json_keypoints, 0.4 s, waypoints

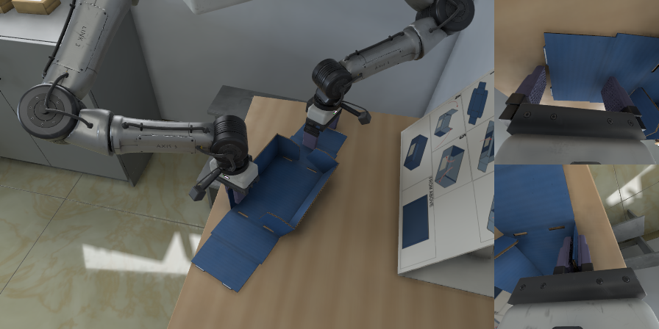R 395 -204 36, 5 2 -100, -88 -47 -5, 8. L 304 85 16, 1 -6 -100, 42 -90 6, 94. Camera 869 -386 733, -59 26 -76, 44 90 -4
{"right": {"points": [389.6, -207.0, 155.6, 407.6, -197.8, 36.5, 382.6, -211.1, 35.1]}, "left": {"points": [302.4, 92.6, 135.6, 328.2, 33.8, 19.3, 279.9, 136.8, 12.3]}}

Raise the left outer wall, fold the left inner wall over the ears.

{"right": {"points": [389.3, -207.2, 152.5, 402.9, -199.9, 33.0, 385.1, -209.4, 32.1]}, "left": {"points": [303.2, 82.0, 136.2, 334.2, 24.6, 20.5, 284.7, 126.9, 12.6]}}
